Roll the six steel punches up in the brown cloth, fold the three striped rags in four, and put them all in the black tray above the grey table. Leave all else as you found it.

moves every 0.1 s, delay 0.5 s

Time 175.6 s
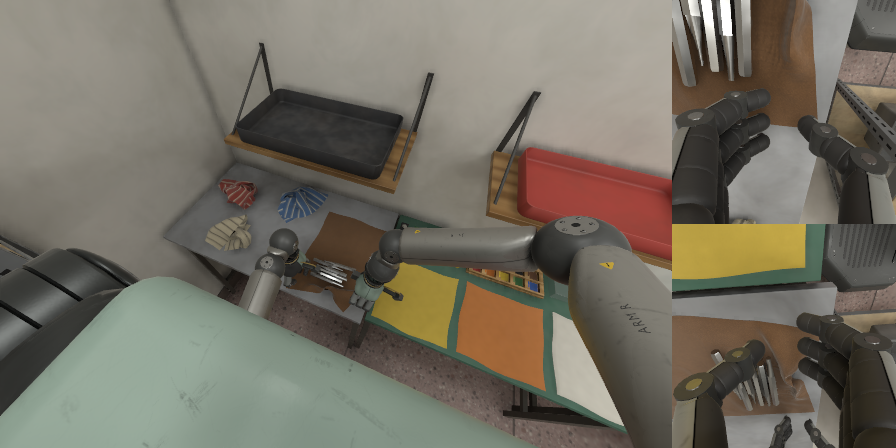C555 R519695315488599503462498407024t500476644i523518646m500518646r477518646e581577291 L464701335501600503462504408024t500522645i523480647m500480646r477481646e445638245 E523554

R489504498499500498500i500501501m500501501r500501501 L499501496
R489505499499500497500e484511499 L499501497
R489505499499500497500e484512498 L499500497
R490505498498500498500e485511498 L499500497
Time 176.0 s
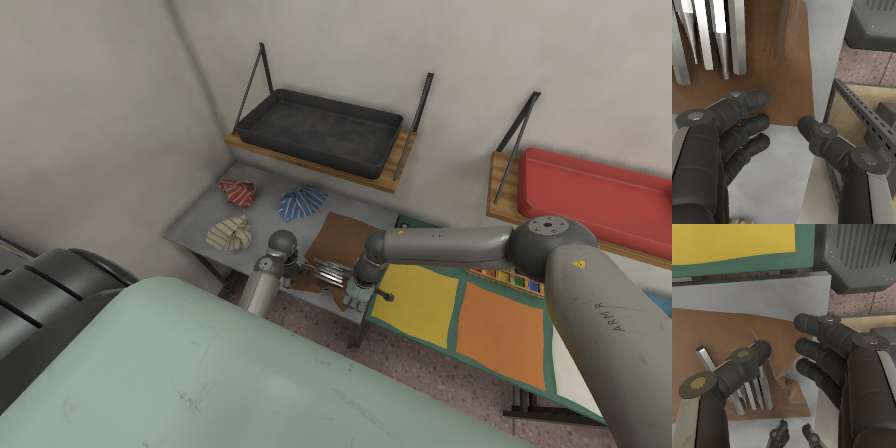C555 R514697315492600501462498407022t500479644i523519646m500519646r477519646e573579292 L463702334501600503462504408024t500522645i523480647m500480646r477481646e445638244 E523554

R490504499499500498500e485510498 L499501496
R490504498499500498500e485509498 L499501496
R494502498e490505499
Re497502499
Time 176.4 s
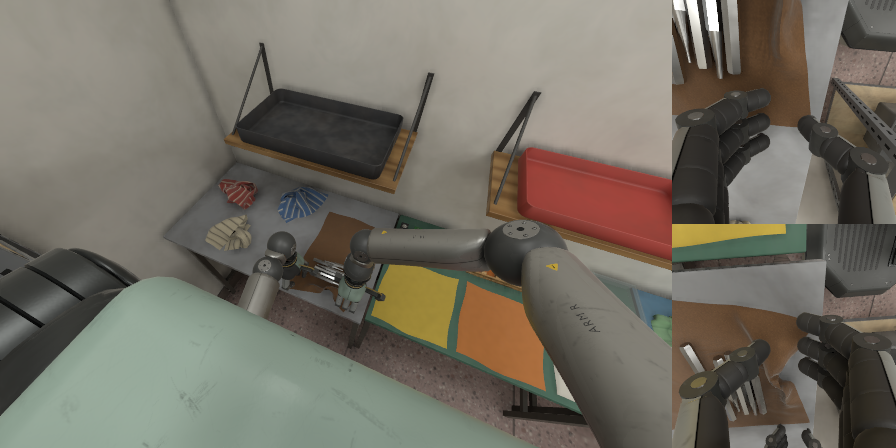C555 R509699315496600499462497407024t500478645i523520647m500520647r477520647e567583292 L462702333501600503462504408024t500522645i523480647m500480646r477481646e444638243 E523554

hold
hold
hold
hold
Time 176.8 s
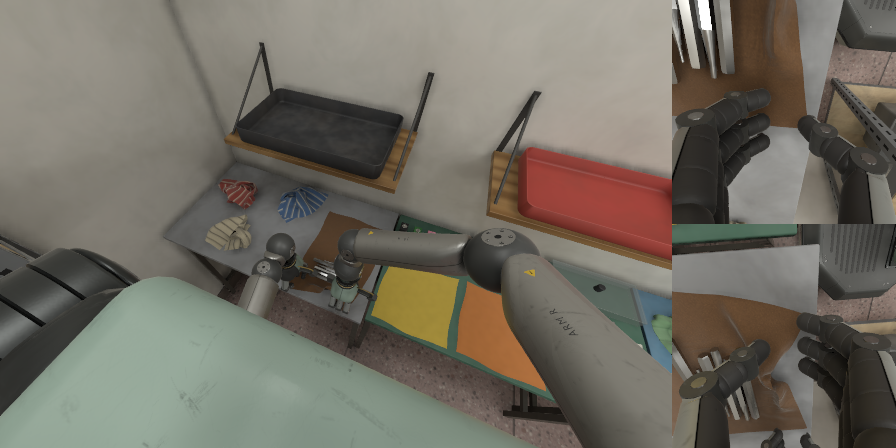C555 R505701315498600497462496408024t500478645i523520647m500520647r477520647e561587291 L462702332502600503462504408024t500522645i523480647m500480646r477481646e444638242 E523554

R502504500 L500503500
R504510501e500511495 L501507501
R504511500e499514494 L501508502
R503510499e498511495 L501507501
R502508499e497507497 L501506500
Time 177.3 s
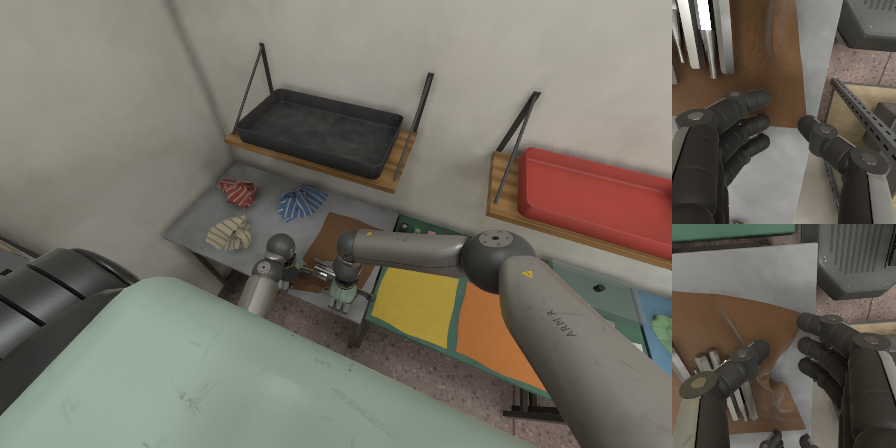C555 R505701315498600497462497408024t500478645i523520647m500520647r477520647e561587291 L462703332501600503462504408024t500522645i523480647m500480646r477481646e444638242 E523554

R501506499e497505498 L501505499
R500504499e497504499 L501504499
R500504499 L500503499
L500502499
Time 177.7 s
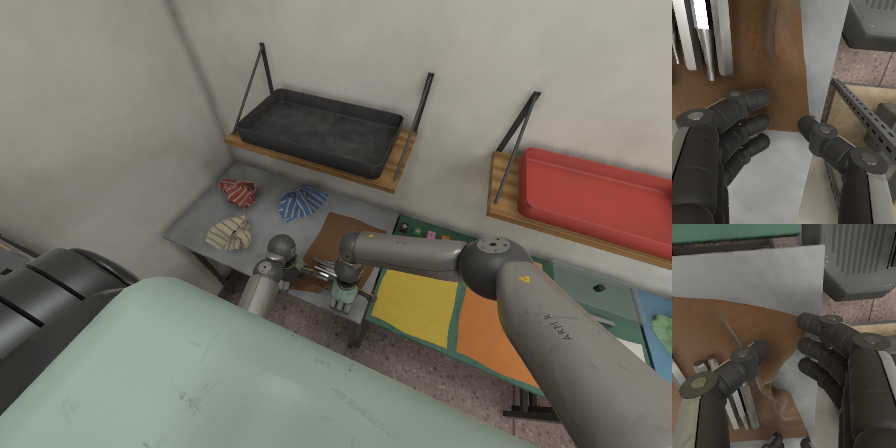C555 R506705315498600497462496408024t500478645i523520647m500520647r477520647e561591289 L462706333501600503462503408024t500522645i523480647m500480646r477481646e444638243 E523554

hold
R501500499
hold
hold
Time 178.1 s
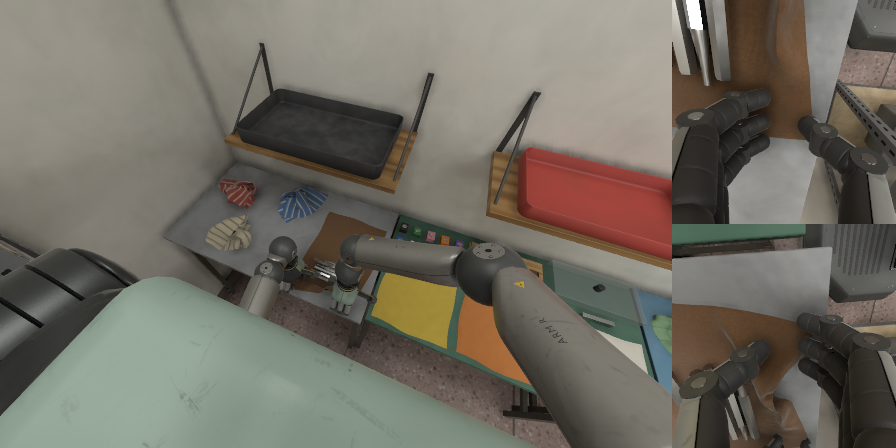C555 R506708315498600497462497407024t500478645i523520647m500520647r477520647e560593288 L462708333501600503462504408024t500521645i523480647m500480646r477481646e443638244 E523554

Lt500501500
R500500499
R500501499
R500502499 Lt500501501
Rt500499501
Lt500502501
Rt500498501
Lt500502501
R501501499t500502501i500496500m500496500r500496500 L501501500t500498500i500504499m500503500r500503500
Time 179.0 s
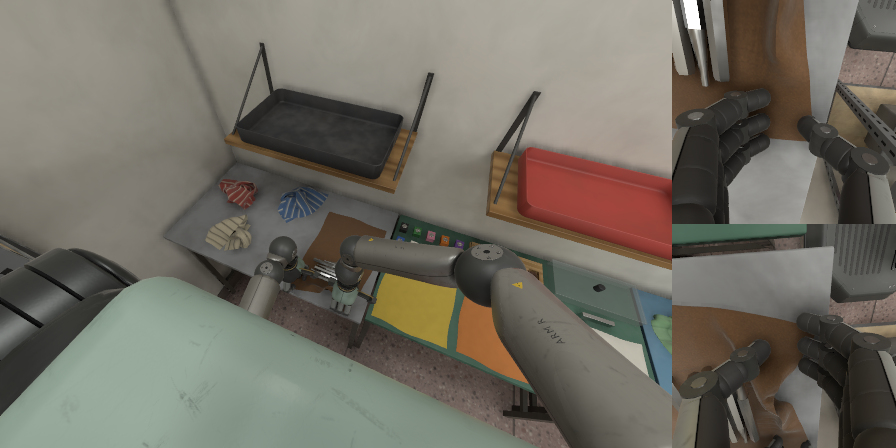C555 R507708316498600498462497408023t500479644i523520647m500520647r477520647e560593288 L462708334501600503462503408024t500521644i523480647m500480646r477481646e443638245 E523554

R501501500t500504501i500494500m500494500r500494500 L501501501t500496500i500506499m500504500r500504500
R501501501 L501501501m500504500r500504500
R501502501t500505500i500494499m500494499r500494499 L502501502t500496500i500505500m500504500r500504500
R501502501t500505500i500494500m500494500r500494500 L502501502t500496500i500504500m500504500r500504500
R501502501t500505500i500494500m500494500r500494500 L501501502i500504500m500504500r500504500
R501501500i500495500m500495500r500495500 L501501501t500497501i500504500m500504500r500504500
Rt500504501i500494500m500494500r500494500 Lt500497501i500504500m500504500r500504500
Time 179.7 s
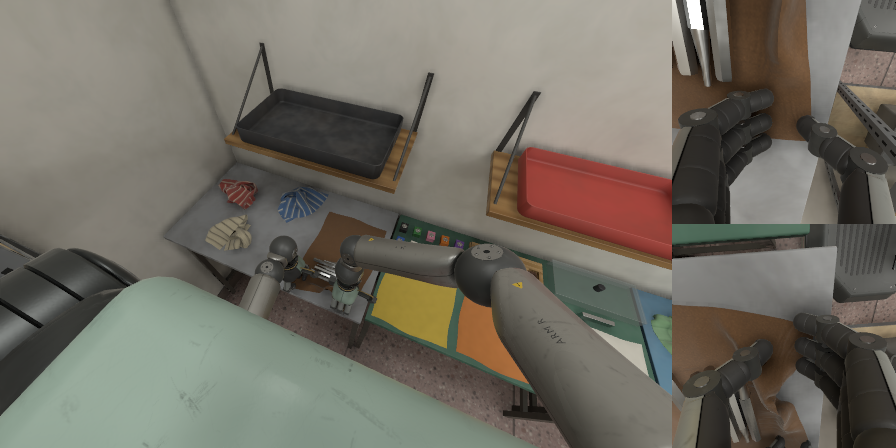C555 R507708316498600498462497408015t500482645i523515647m500515647r477515647e560593288 L462708334501600503462503408018t500519644i523484646m500483646r477484646e443638245 E523554

Rt500504501i500494500m500494500r500494500 Lt500497501i500504500m500504500r500504500
Rt500504501i500495500m500494500r500494500 Lt500497500i500504500m500504500r500505500
Rt500505500i500494499m500494499r500494499 Lt500496500i500504500m500504500r500505500
Rt500505500i500496500 Li500504500m500505500r500505500
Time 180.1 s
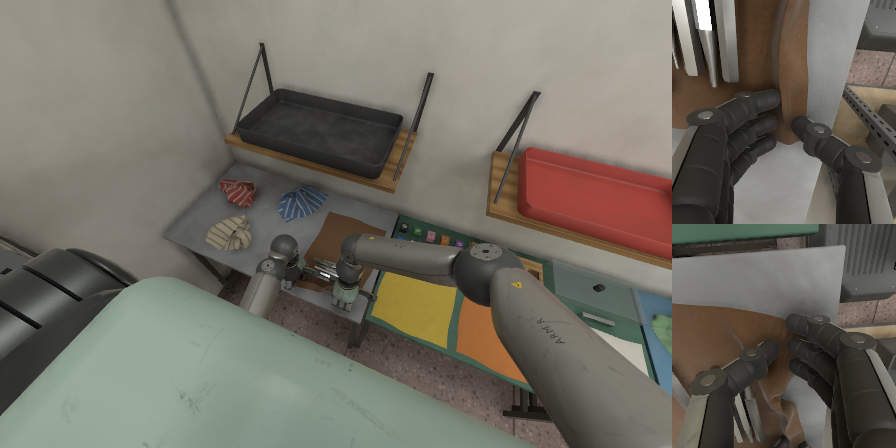C555 R507708317498600498462497408004t500488644i523509647m500509647r477509647e559593288 L463708335501600503462503408010t500515644i523488646m500487646r477488646e444638246 E523554

Rt500506500m500495499r500497500 Lt500497501i500504500m500505500r500505500
Rt500506499 Lt500497501i500505500m500505500r500505500
Rt500507497i500497499m500493498r500497499 Lt500498500i500505500m500506499r500505500
Rt500513493i500493497m500489495r500494497 Lt500499500i500501500m500502499r500501500
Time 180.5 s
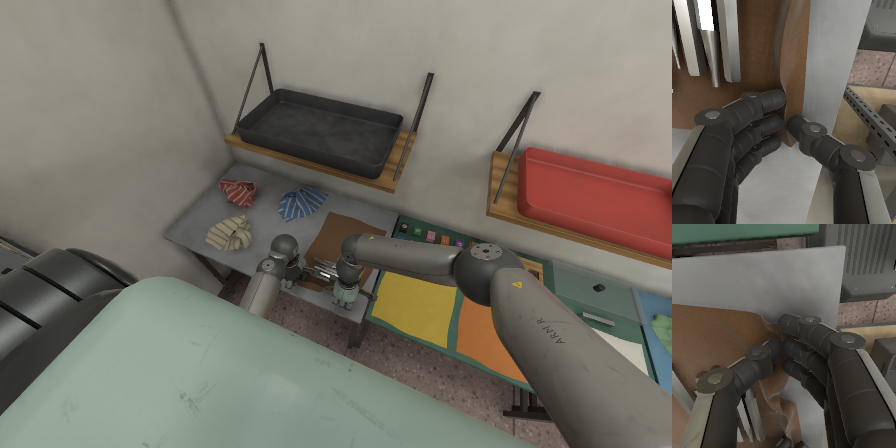C555 R507708318498600498462497408000t500491645i523503647m500505648r477503647e559593289 L463708336501600503462504408002t500511644i523493646m500492646r477493647e444638246 E523554

Rt500518490i500491496m500486494r500492496 Lt500492497i500503499m500506498r500503499
Lt500486494i500505497m500510496r500506497
Ri500496498 Lt500482491i500507496m500512495r500508496
hold
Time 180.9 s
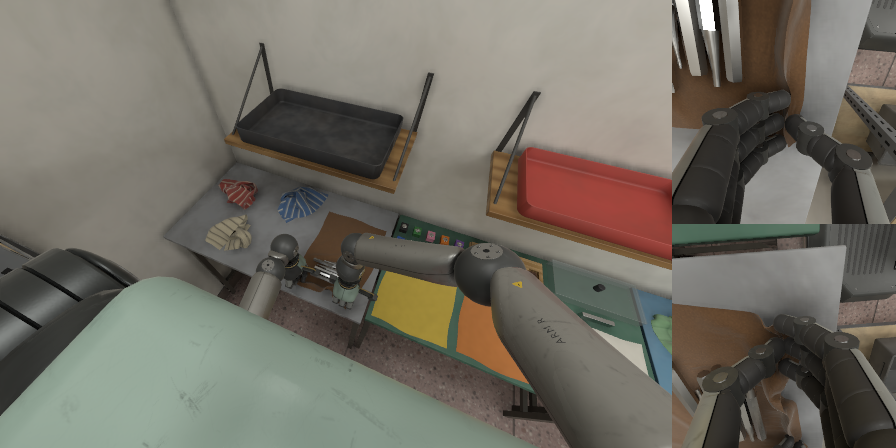C555 R507708318498600498462497408000t500493646i523500647m500506649r477500647e559593289 L463708336501600503462504408000t500510645i523497647m500493648r477498647e444638246 E523554

R500501498 L500500498r500503498
R501498498 L500497498t500484492
R501495498 L500494499i500501500
R502493498 L501492499
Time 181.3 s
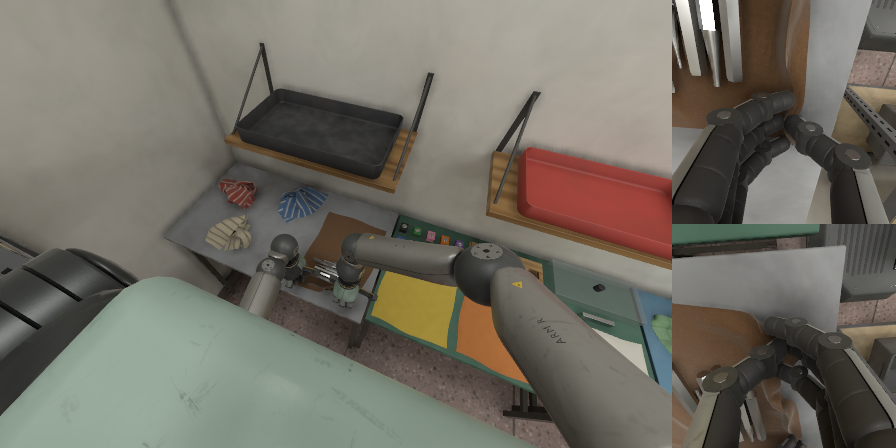C555 R507708318498600497462497408000t500495645i523492643m500506648r477493643e559593289 L463708336501600503462504408000t500509645i523502644m500492648r477503645e444638246 E523554

R503491497m500484493 L501492499
R505491498 L500492500
R506492499 L500492501
R506493499 L501492501
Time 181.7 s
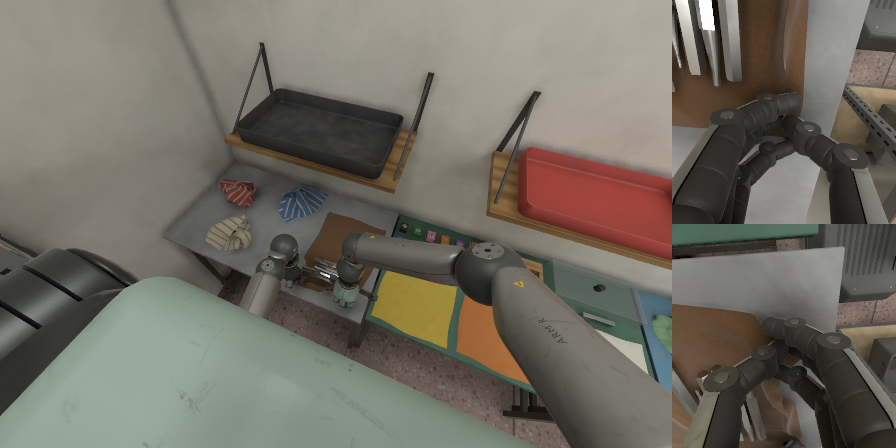C555 R508707317498600497462497408000t500496644i523492643m500508649r477492643e560592288 L463707335501600503462503408000t500507645i523505643m500491648r477506643e444638245 E523554

R506493498 L501492501
R506492498 L500492501
R505493498t500498501i500512504m500496498r500512504 L500493500
hold
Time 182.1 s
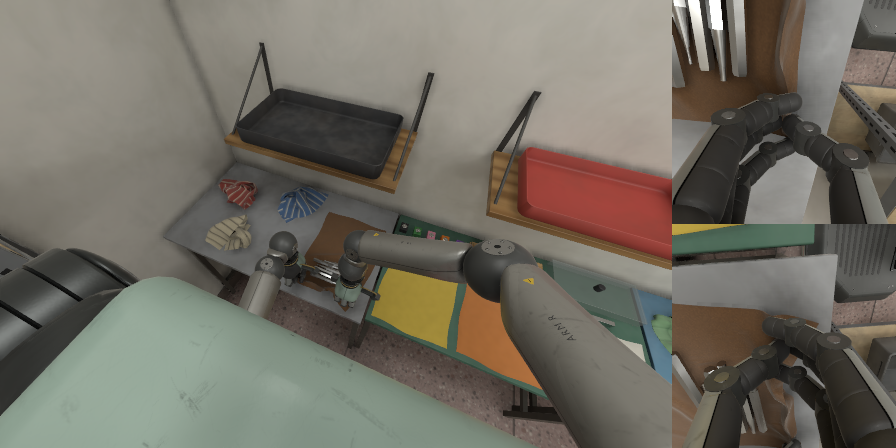C555 R509704317498600497462497408000t500497644i523492643m500508649r477492643e564590289 L463704336501600503462504408000t500507645i523505643m500491648r477506643e444638246 E523554

Rm500496497
Ri500505501
Rm500496498
Rt500501499
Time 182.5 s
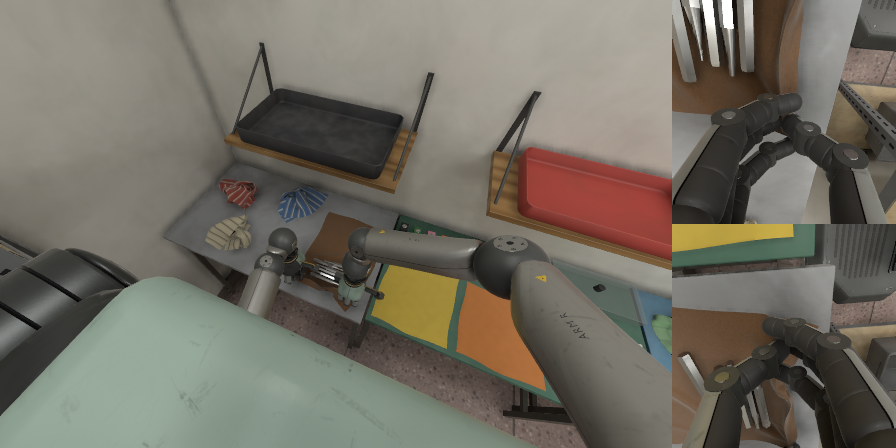C555 R512701316498600497462497408000t500496644i523493644m500508649r477494644e567588290 L463701336501600503462504408000t500507645i523505643m500491648r477506643e445638246 E523554

hold
Rt500502499
Ri500499500m500495498r500499499
hold
hold
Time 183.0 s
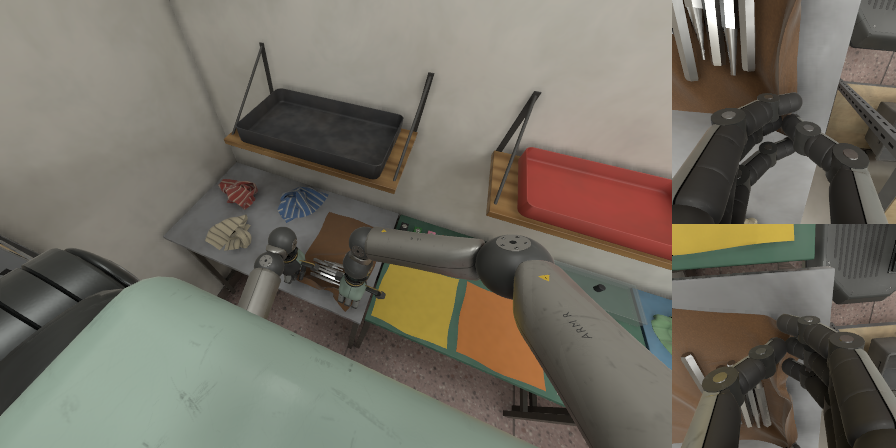C555 R512701316498600497462497408000t500493645i523503647m500508648r477503646e567588290 L463701336501600503462504408000t500507645i523505643m500491648r477506643e445638246 E523554

R501499499
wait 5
Rt500502499m500496498
hold
hold
hold
Rt500502499
hold
hold
hold
hold
R503497502502500499500 L502496504
R506494506504500499500 L503494509
R508493509505500499500 L504493511
R508494509505500499500 L504494510
R507495509505500499500 L504494511
R506496509505500499500 L504496511
R506497510504500499500 L505497511499500501500
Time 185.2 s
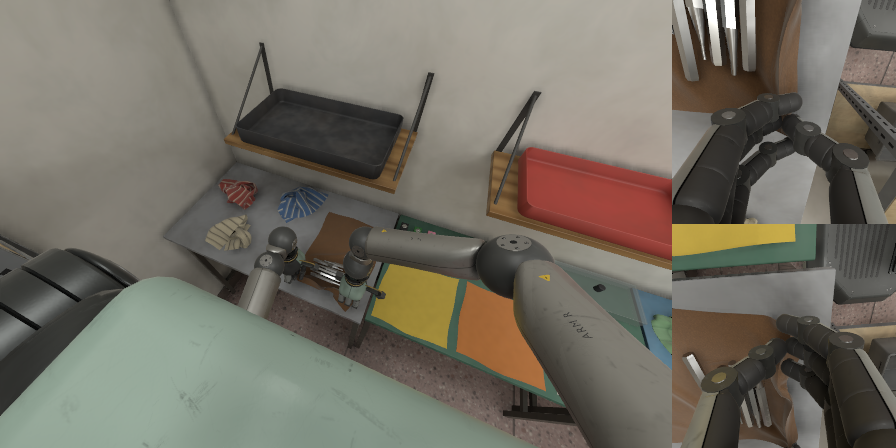C555 R513700317499600499462499407000t500494645i523503647m500508648r477503646e568588290 L463700338502600503462504408000t500507645i523505643m500491648r477506643e446639248 E523554

R506499511504500499500 L505498511
R506500511505500500500 L505499512
R506500510505500500500 L506500511499500500500
R506499510505500499500 L506499511
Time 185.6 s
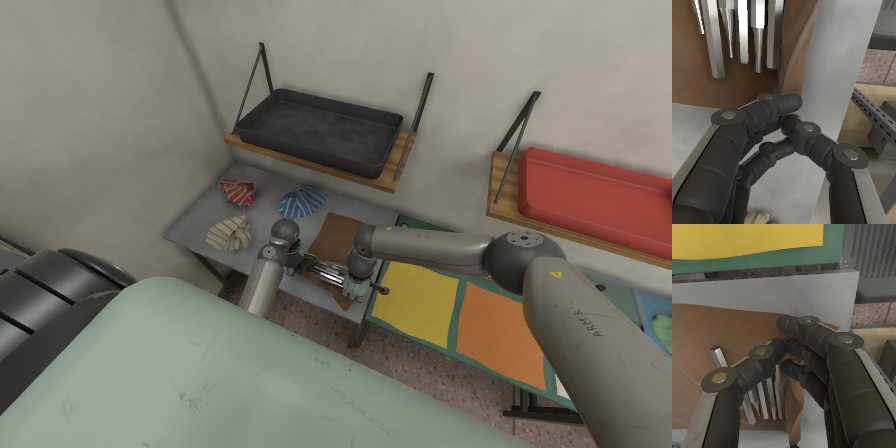C555 R516698322500600506462506408000t500494645i523503647m500508648r477503646e571586290 L465698343501600503462504408000t500507645i523505643m500491648r477506643e447639253 E523554

R505499511504500499500 L505498511
R505499511504500499500 L505499511499500500500
R505499510504500500500 L505499511
R504500506503500500500 L503499506
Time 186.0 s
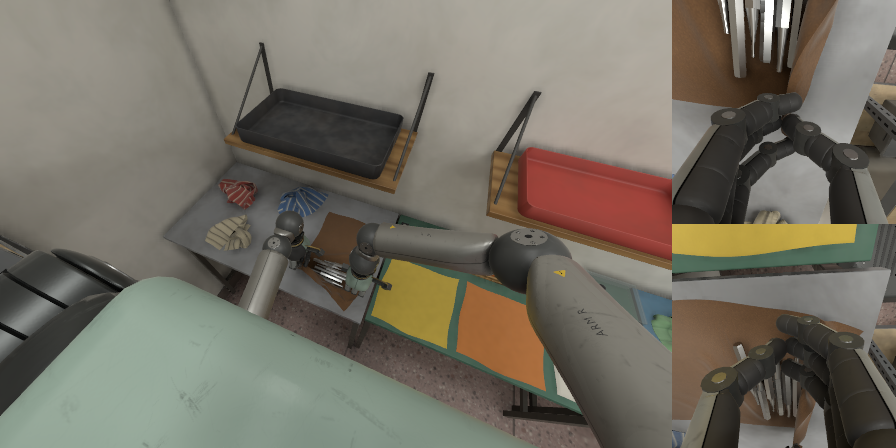C555 R518698327501599513462512408000t500494645i523503647m500508648r477503646e572585290 L467698348501600502462502408000t500507645i523505643m500491648r477506643e448639260 E523554

hold
R500499498t500501498m500497498
Rt500501498
Ri500500499m500496498
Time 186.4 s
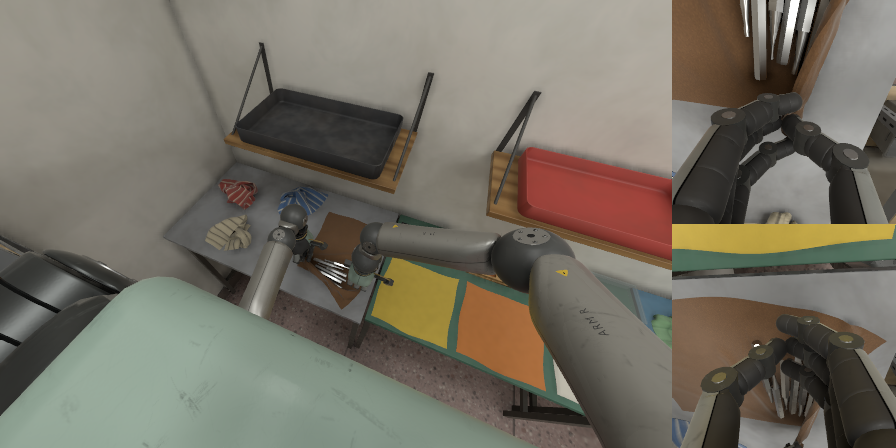C555 R520698332502598519463519409000t500494645i523503647m500508648r477503646e572585290 L469698354501600500462500408000t500507645i523505643m500491648r477506643e449638266 E523554

R500499498500501500500t500502499m500496499
R496500494498503501500t500497500i500505500m500502499r500505500 L500499498500500501500
R492500490495504502500t500487501i500515501m500511500r500514501 L500499496
R490499488494505502500t500482501i500518501m500513500r500518501 L499499495
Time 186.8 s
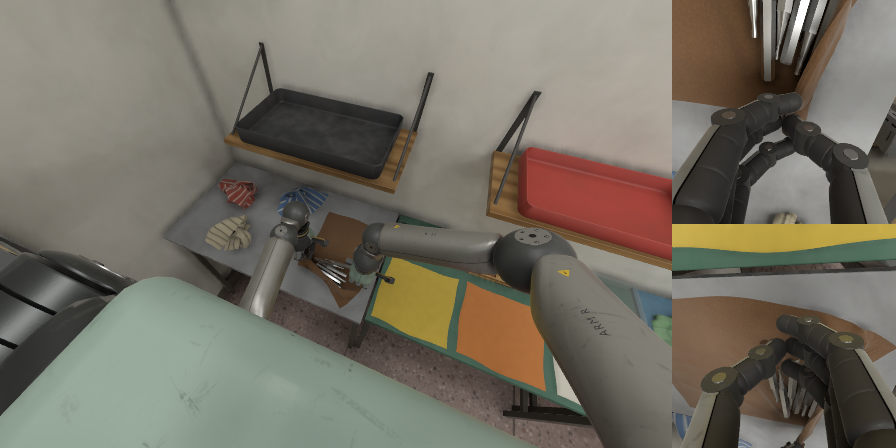C555 R521698334502598521463520409000t500494645i523503647m500508648r477503646e572585290 L470698355501600500462500408000t500507645i523505643m500491648r477506643e449638267 E523554

R489499488494506502500t500482500i500515500m500516500r500515500 L500500496
R489499488494506502500t500488500i500511500r500511500 L500500496
R490500488494506501500m500506500 L500499496
R490500488494506502500m500502500 L499499496
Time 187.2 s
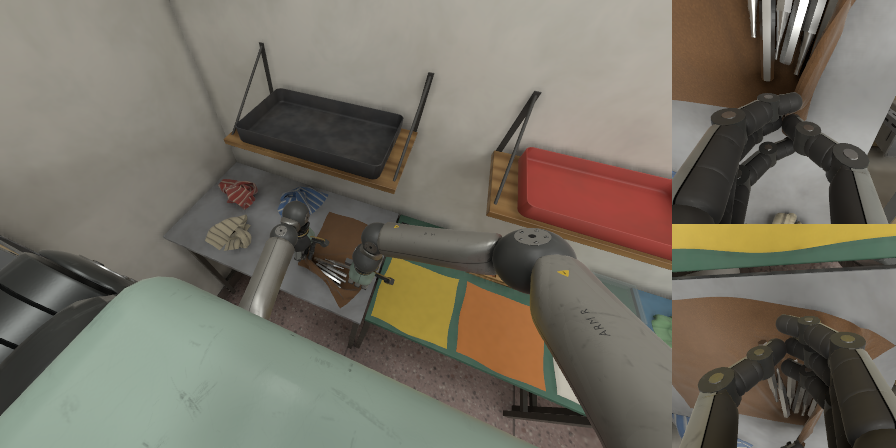C555 R519698332502598518460518410000t500492644i523505646m500509647r477505646e571586290 L469698354500600500462500408000t500507645i523505643m500491648r477506643e448638266 E523554

R490500488493506502500t500499500r500502500 L499500495
R491501488493506502500 L500500494
R490502489495505502500t500501500 L500499494
R491505489497503501500 L499499493
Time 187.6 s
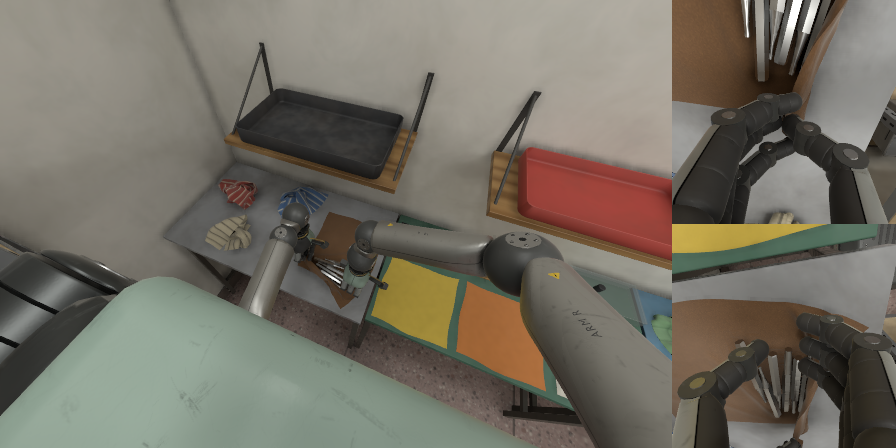C555 R515698327501600509452508413032t500475645i523522647m500524647r477522646e568588290 L469698353500600500462500407000t500507645i523505643m500491648r477506643e448638265 E523554

R491507489 L499500492
R492508490 L498500491
R494508492 L499500492
R497506495 L500500495
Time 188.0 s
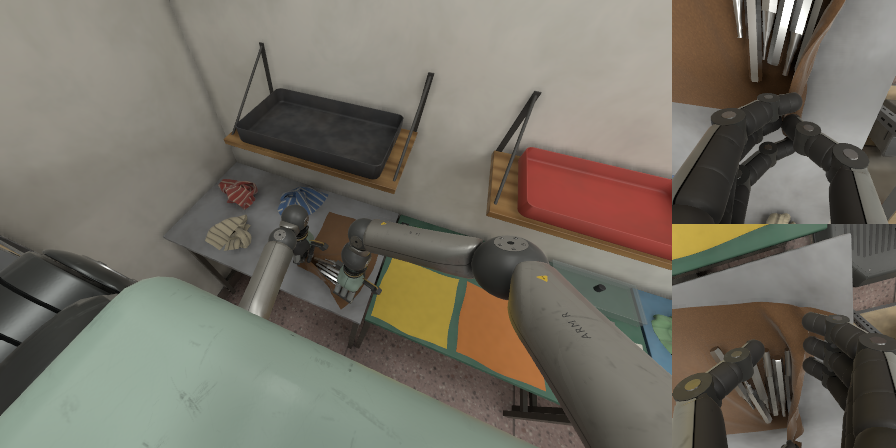C555 R510699322498600499444498417034t500473645i523524647m500525647r477524647e565590289 L469698351500600500462500408000t500507645i523505643m500491648r477506643e448639263 E523554

hold
R500499499 L500499499
hold
R501499499
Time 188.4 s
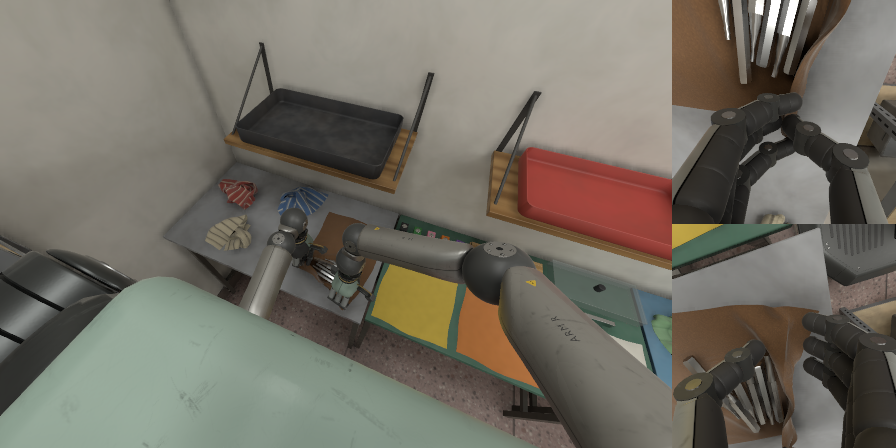C555 R506702318498600498442497418033t500474645i523524647m500525647r477525647e562593288 L468699348500600500462500407000t500507645i523505643m500491648r477506643e447639260 E523554

R502503500
R503507500
R502507500
R501506499
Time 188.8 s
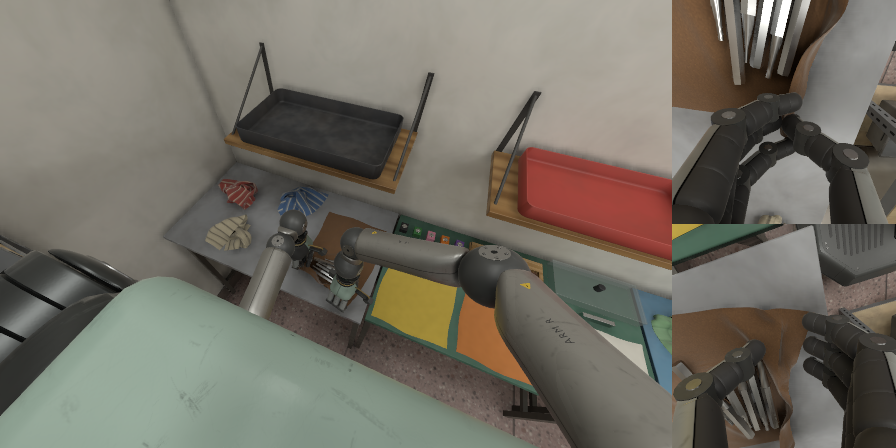C555 R506703318498600498442497418033t500474645i523524647m500525647r477525647e561593288 L468699348500600500462500407000t500507645i523505643m500491648r477506643e447639260 E523554

R501505499
R500504499
R500503499
R501503498
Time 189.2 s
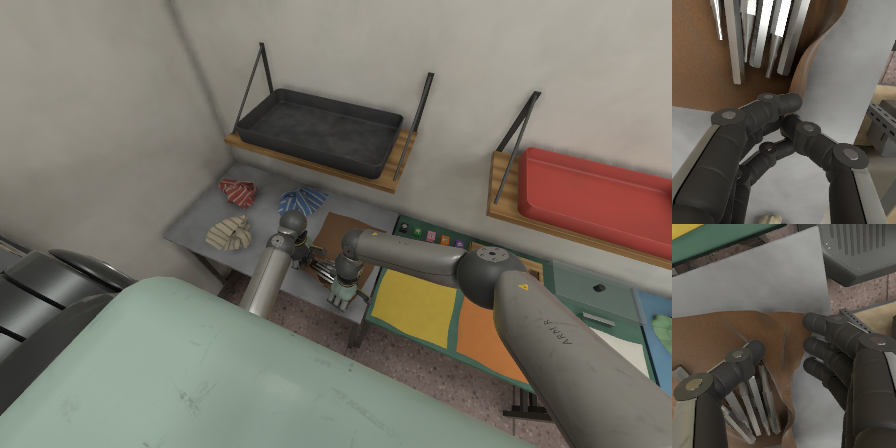C555 R506706318498600498442497418033t500474645i523524647m500525647r477525647e561594287 L468699348500600500462500407000t500507645i523505643m500491648r477506643e447639260 E523554

R501502499
hold
R501501498t500499501
hold
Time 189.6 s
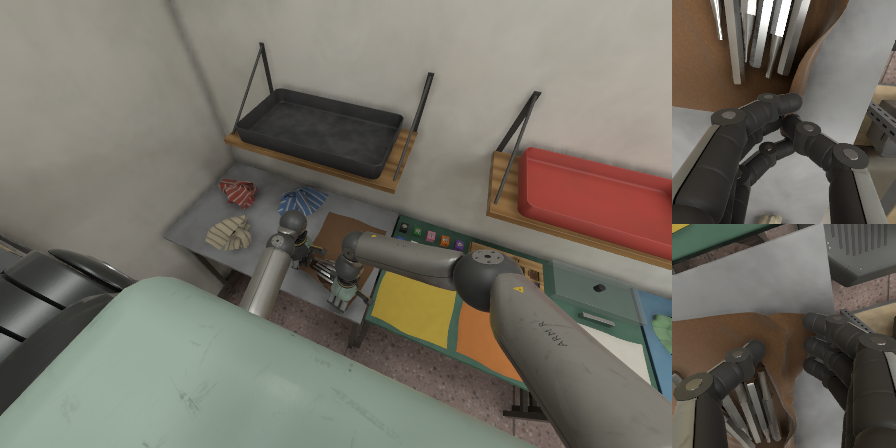C555 R506708318498600498443497418033t500474645i523524647m500525647r477525647e559596287 L468699348500600500462500407000t500507645i523505643m500491648r477506643e447639260 E523554

Rt500500501i500498500m500497500r500498500
R502501499t500504501i500495500m500494500r500495500
R502501500t500504500
R502502500t500505500i500495500m500494500r500495500
R502502499t500505500i500495500m500494500r500495500
R502501499i500495500m500494500r500495500
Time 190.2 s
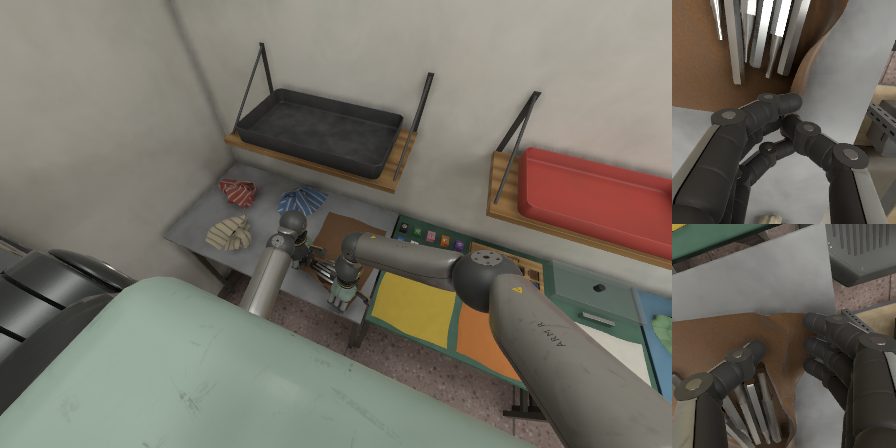C555 R506708318498600498443497418032t500475645i523524647m500525647r477524647e559596287 L468699348500600500462500407000t500507645i523505643m500491648r477506643e447639260 E523554

R502501500t500504501i500495500m500494500r500495500
Rt500504501i500495500m500494500r500495500
R501501500t500504501i500495500m500494500r500495500
Rt500504500i500495500m500494499r500495500
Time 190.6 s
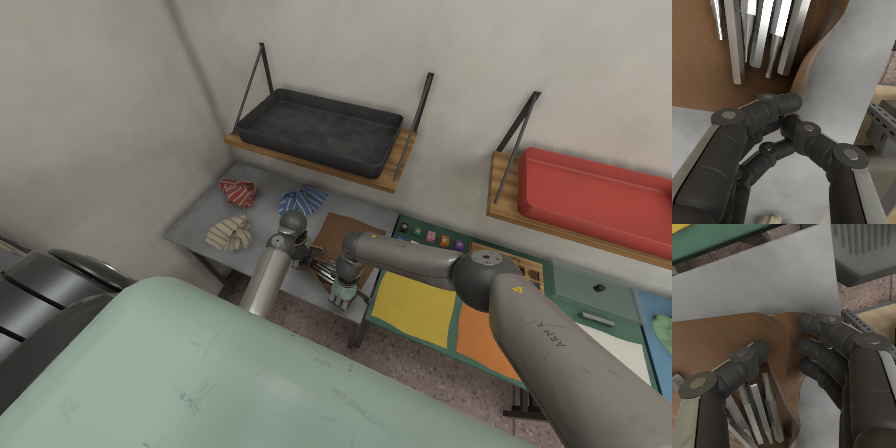C555 R507708319498600498442497418021t500479645i523518647m500518647r477519647e559596287 L468699348500600500462500407000t500507645i523505643m500491648r477506643e447639260 E523554

Rt500505500i500495500m500494499r500495500
Rt500505500i500495500m500494500r500495500
R501501498i500495500r500495500
Rt500504501i500495500m500494500r500495500
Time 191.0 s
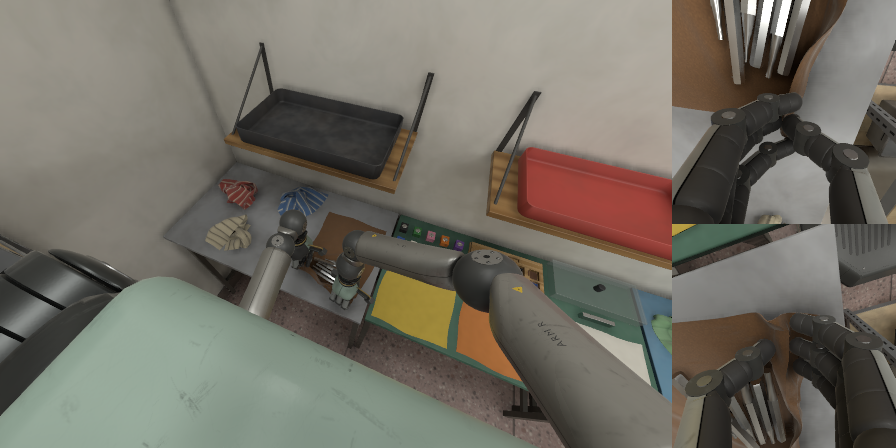C555 R507708320498600498442497418009t500484645i523513647m500511647r477513647e559595287 L468699348500600500462500407000t500507645i523505643m500491648r477506643e447639260 E523554

Rt500499500i500495500m500494499r500495500
Ri500494500m500497499r500494500
Rt500506498i500498499m500494498r500498499
Rt500515494i500495497m500490496r500495497
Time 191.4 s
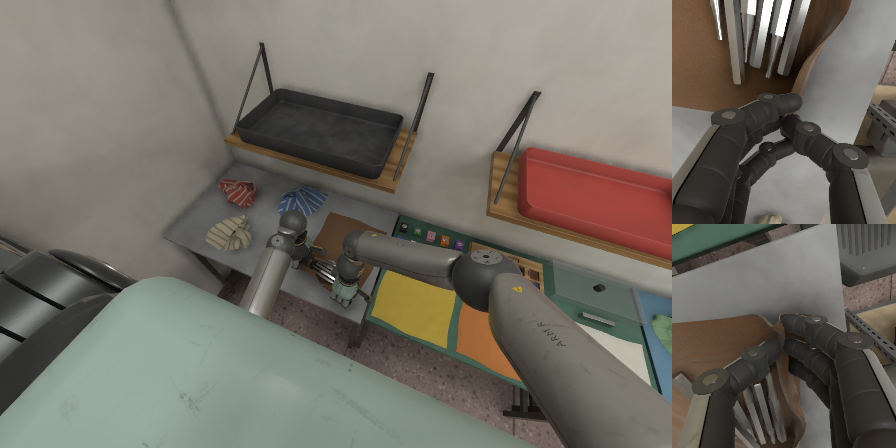C555 R507708320498600498442497418000t500489645i523507647m500506647r477508647e559595287 L468699348500600500462500407000t500507645i523505643m500491648r477506643e447639260 E523554

Rt500523489i500492494m500486493r500492494
Rt500524487i500491495m500484492r500491495
hold
Ri500497499r500497499
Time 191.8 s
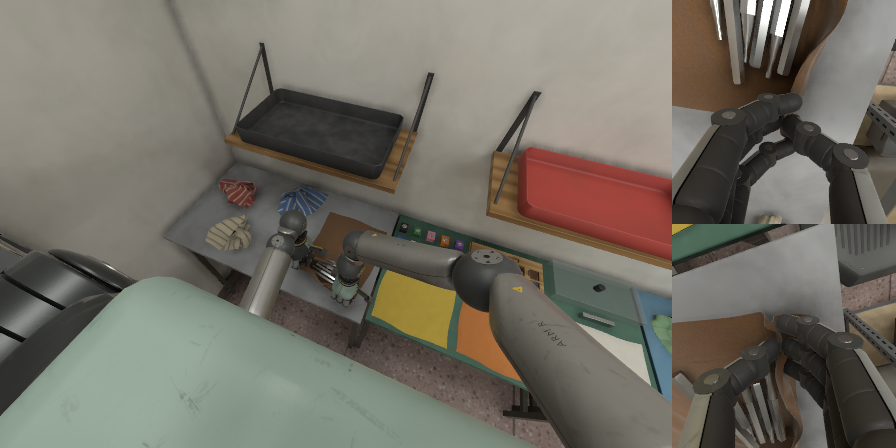C555 R507708320498600498443497418000t500488645i523502647m500505648r477502647e559595287 L468699348500600500462500407000t500507645i523505643m500491648r477506643e447639260 E523554

hold
hold
R501498498e499496502
R502495499
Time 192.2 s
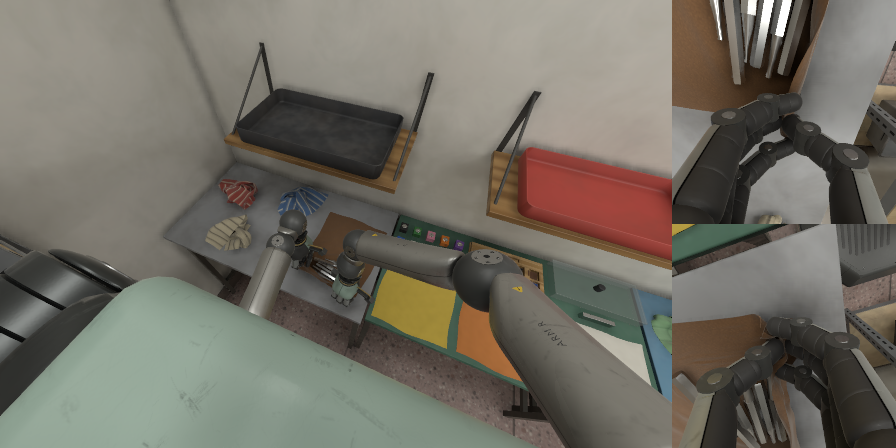C555 R507708320498600498442497418000t500492644i523494642m500508648r477495642e559595287 L468699348500600500462500407000t500507645i523505643m500491648r477506643e447639260 E523554

R502492500501499500500
R503491501501498500500
R505492503502496499500t500518490
R505492503503495499500r500498499
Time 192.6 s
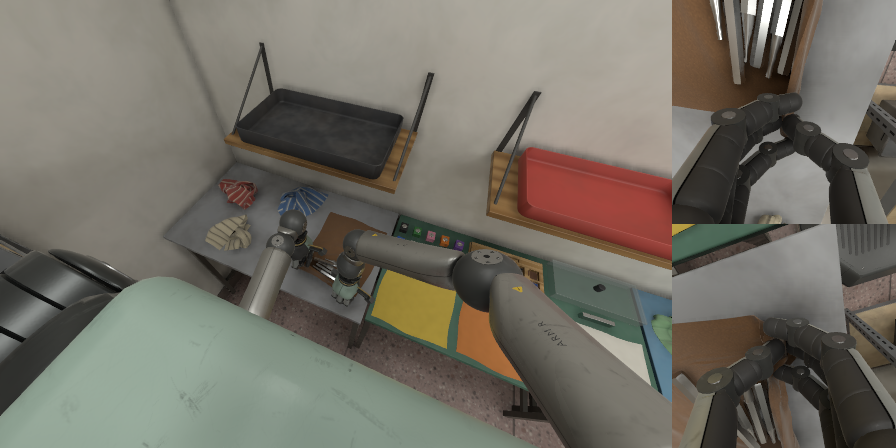C555 R507708320498600498443497418000t500493644i523493641m500509648r477494642e559595287 L468699348500600500462500407000t500507645i523505643m500491648r477506643e447639260 E523554

R506492504503495499500
R506493504503494499500
R507493504503494499500
R506493503503495499500m500478491
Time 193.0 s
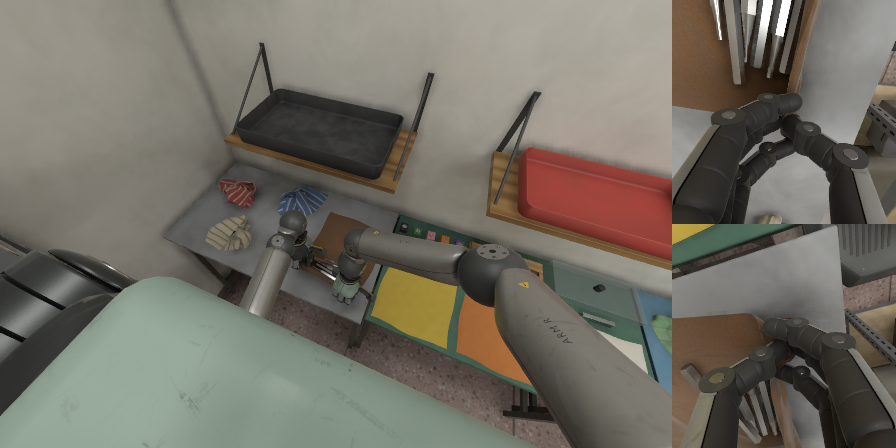C555 R509705321498600499445498416000t500495643i523493641m500510649r477495642e561592288 L468699348500600500462500407000t500507645i523505643m500491648r477506643e447639260 E523554

R504495502502497499500
R502498500
Ri500499500
Rr500496498
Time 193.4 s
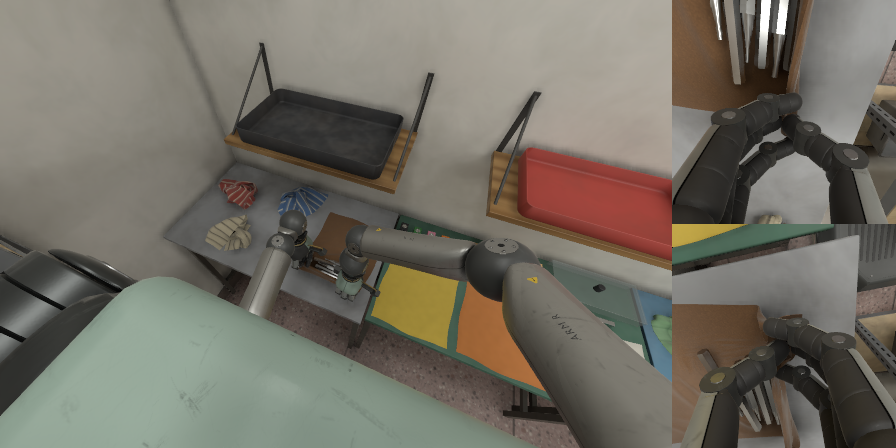C555 R511702323500600503453503412000t500495643i523493641m500511649r477495643e564590289 L468699348500600500462500408000t500507645i523505643m500491648r477506643e447639260 E523554

R501499499501500500500t500517490
R503498502501498500500 L501499500
R504496505502497500500 L501498501
R505496506502497499500 L501497502
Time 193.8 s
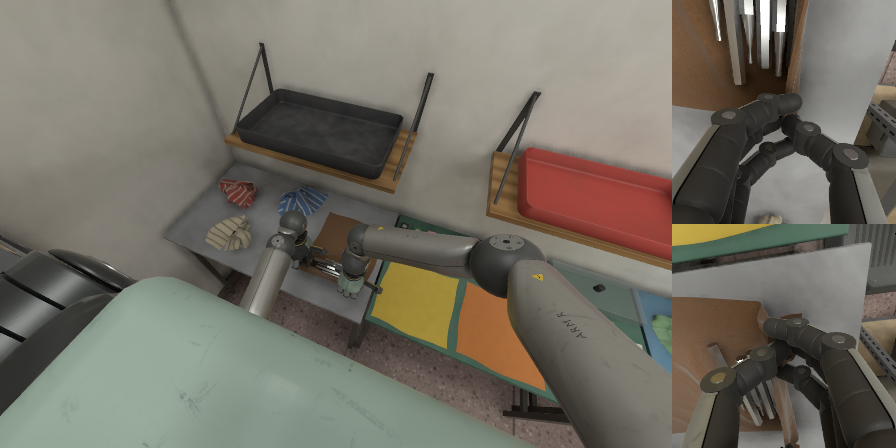C555 R512701324500600505456505411000t500496643i523493641m500511650r477496643e565588290 L468699348500600500462500408000t500507645i523505643m500491648r477506643e447639260 E523554

R505496506502497499500 L502498503
R504496507502497500500 L502498505
R505497507502498500500 L503498505
R505499507502499500500 L503499506499500500500
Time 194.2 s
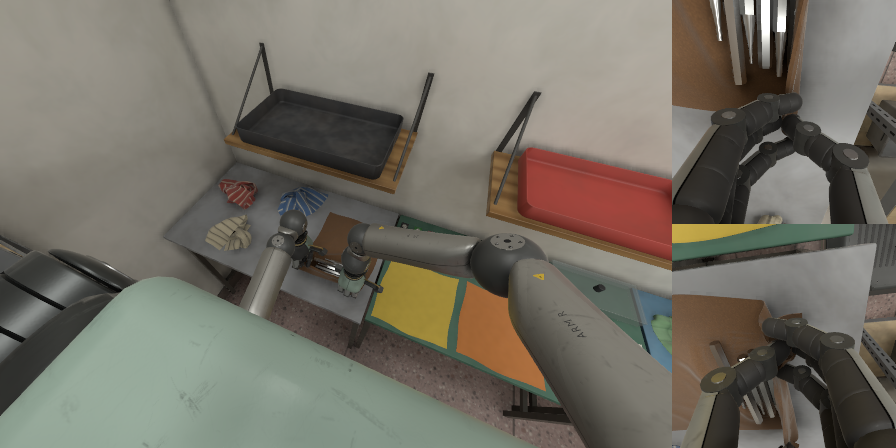C555 R512700325500600507458506409000t500496643i523492641m500511650r477496643e565588290 L468699348500600500462500407000t500507645i523505643m500491648r477506643e447639260 E523554

R505500507503500499500 L503500507498500501500
R505499507 L504499507
R504499506502500500500 L504499507
R504499506502500500500 L504499507499500500500
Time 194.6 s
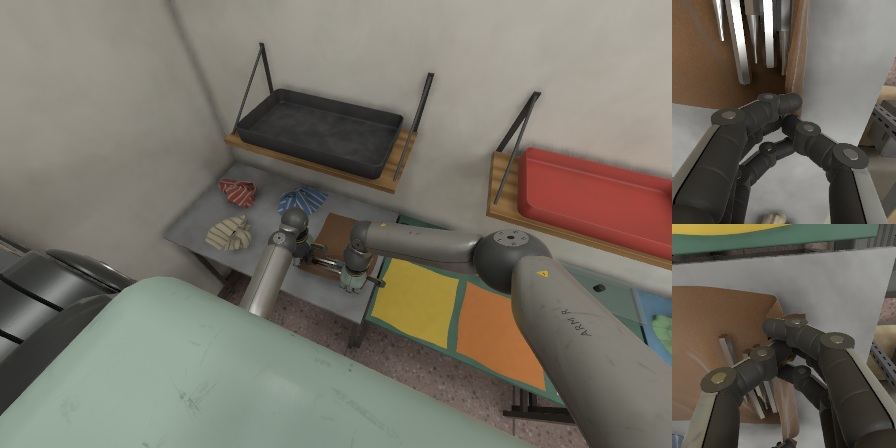C555 R514699329501600509462509408000t500496643i523492641m500511650r477496643e566586291 L469698350500600500462500407000t500507645i523505643m500491648r477506643e448639262 E523554

R505500506503501500500 L503500507
R504500507 L504500508499500501500
R504500506502500500500 L504500507499500501500
R504500507502500500500 L503499508499500501500
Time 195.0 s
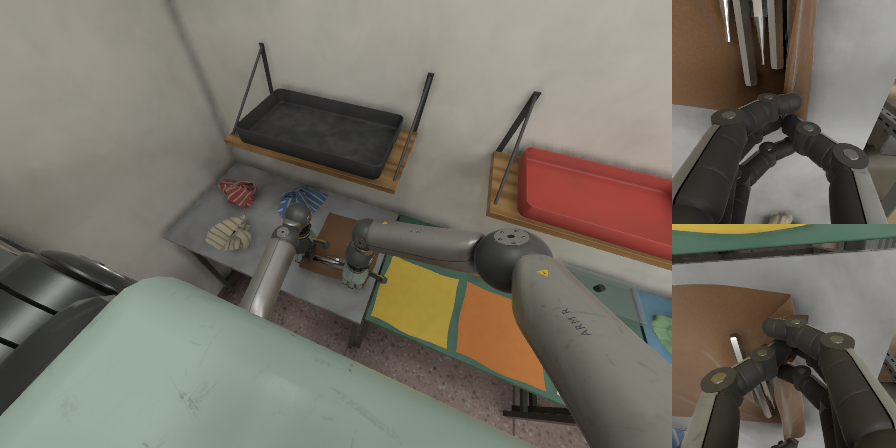C555 R515699332501599512463512408000t500496643i523492641m500511650r477496643e566586291 L471699354499600498462498408000t500507645i523505643m500491648r477506643e449638267 E523554

R504499507503500500500 L503499507
R504499506 L504499507499500500500
R505499506502500500500 L503500507499500500500
L502499504499500501500
